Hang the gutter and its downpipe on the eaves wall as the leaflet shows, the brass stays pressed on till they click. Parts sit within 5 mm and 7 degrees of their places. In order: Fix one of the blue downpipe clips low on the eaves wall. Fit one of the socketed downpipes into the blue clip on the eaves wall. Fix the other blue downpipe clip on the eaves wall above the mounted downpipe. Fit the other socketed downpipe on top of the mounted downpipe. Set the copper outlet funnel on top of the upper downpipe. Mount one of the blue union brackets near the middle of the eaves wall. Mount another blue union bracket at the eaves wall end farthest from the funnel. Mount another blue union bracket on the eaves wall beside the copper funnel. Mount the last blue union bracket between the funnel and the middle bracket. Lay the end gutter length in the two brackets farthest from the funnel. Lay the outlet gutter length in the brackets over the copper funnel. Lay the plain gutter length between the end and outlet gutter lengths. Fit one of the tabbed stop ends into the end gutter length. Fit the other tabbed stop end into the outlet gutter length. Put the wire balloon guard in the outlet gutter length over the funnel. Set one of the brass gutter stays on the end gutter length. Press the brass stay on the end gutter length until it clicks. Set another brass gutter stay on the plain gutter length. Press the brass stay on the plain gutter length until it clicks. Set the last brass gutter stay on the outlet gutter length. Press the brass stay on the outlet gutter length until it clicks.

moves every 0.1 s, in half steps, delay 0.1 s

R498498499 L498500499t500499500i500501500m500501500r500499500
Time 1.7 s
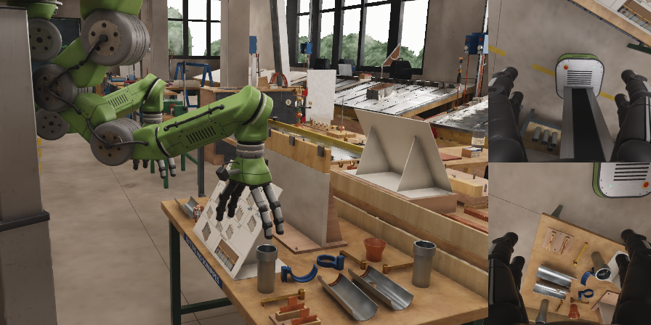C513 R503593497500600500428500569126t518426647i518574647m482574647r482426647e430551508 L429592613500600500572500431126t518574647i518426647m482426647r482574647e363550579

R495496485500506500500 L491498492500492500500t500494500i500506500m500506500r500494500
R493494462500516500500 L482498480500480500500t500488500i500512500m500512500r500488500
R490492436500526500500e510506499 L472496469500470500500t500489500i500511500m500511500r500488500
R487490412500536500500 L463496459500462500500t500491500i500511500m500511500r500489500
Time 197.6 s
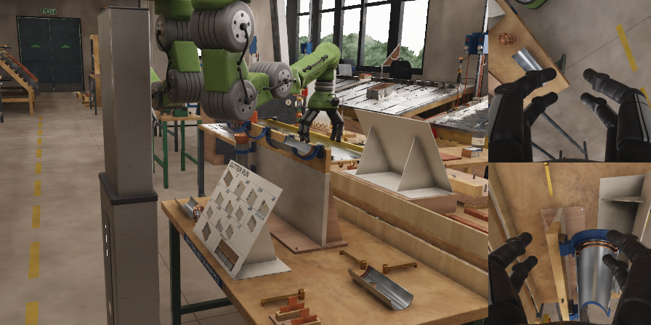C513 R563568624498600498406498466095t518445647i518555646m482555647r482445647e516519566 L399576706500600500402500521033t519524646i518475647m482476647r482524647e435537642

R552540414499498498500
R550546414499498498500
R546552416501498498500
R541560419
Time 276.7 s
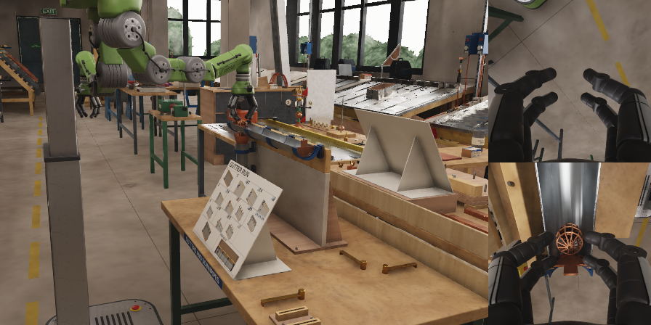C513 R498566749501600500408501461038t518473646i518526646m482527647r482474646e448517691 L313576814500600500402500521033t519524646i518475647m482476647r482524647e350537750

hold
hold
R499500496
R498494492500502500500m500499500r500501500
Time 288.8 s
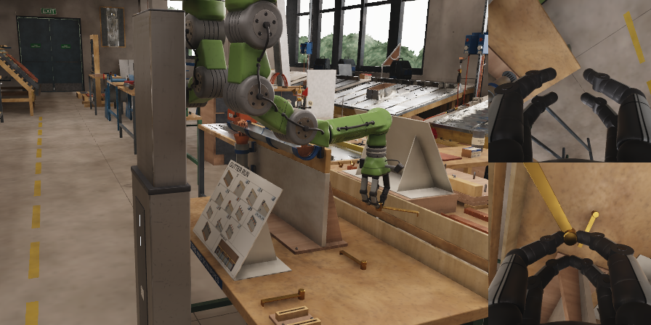C513 R603612608504600500427503432010t518489646i518514646m482504645r482495645e534548569 L418576729500600500402500521033t519524646i518475647m482476647r482524647e454537665

R494414558501554504500e525458536
R495412560501558504500e526454538
R492416559501560504500
R489416562499562504500
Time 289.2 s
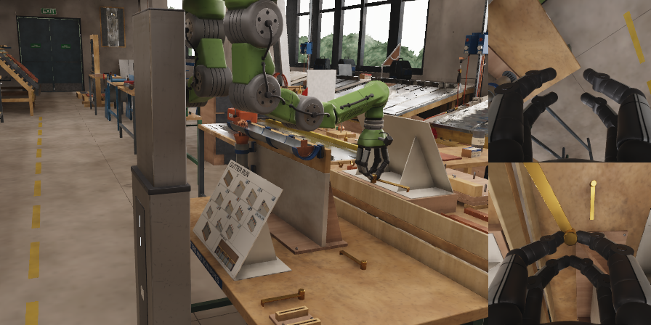C513 R602593622502600500405502468010t518489646i518514646m482504645r482495645e539540577 L418576729500600500402500521033t519524646i518475647m482476647r482524647e454536665

R487418562499564504500
R481420564499568504500
R475426564497572505500
R465432565497576505500
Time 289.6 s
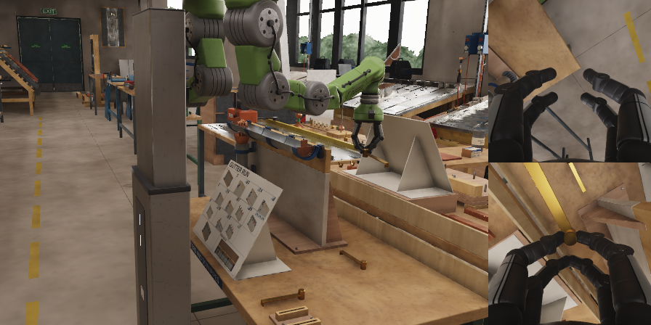C513 R600575636498600499402499518010t518489646i518514646m482504645r482495645e544530587 L417576729500600500402500521033t519524646i518475647m482476647r482524647e454536665

R454444564497580505500
R437458556495580506500
R425470549495580506500
R412480543495578506500t500535476i500450458
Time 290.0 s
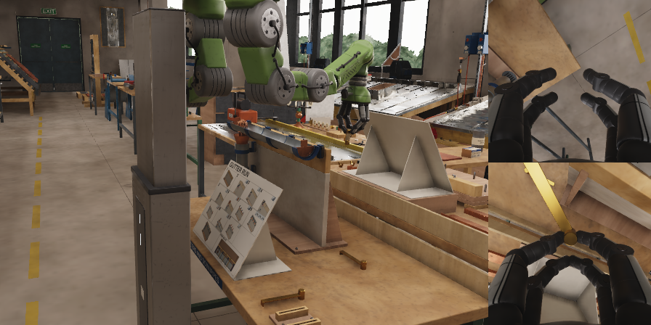C513 R590563651494600498429497570010t518489646i518514646m482504645r482495645e544523596 L417576729500600500402500521033t519524646i518475647m482476647r482524647e454536664

R404486535497574505500
R402492529497568503500
R409496525497562503500
R427504520497550505500
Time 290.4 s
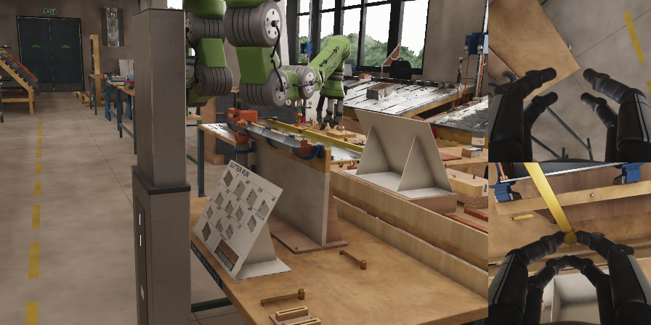C513 R570560660491600500478498597010t518489646i518514646m482504645r482495645e535522599 L417576729500600500402500521033t519524646i518475647m482476647r482524647e454536664

R448512513497536505500
R473526506499520502500
R491534498
R499524496
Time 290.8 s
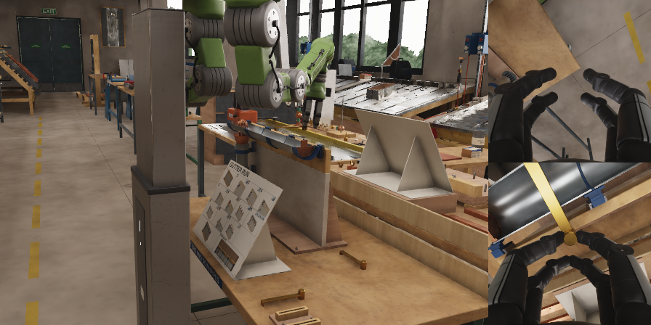C513 R558563664489599501506500600010t518489646i518514646m482504645r482495645e530525599 L417576729500600500402500521033t519524646i518475647m482476647r482524647e454536664

hold
hold
hold
hold
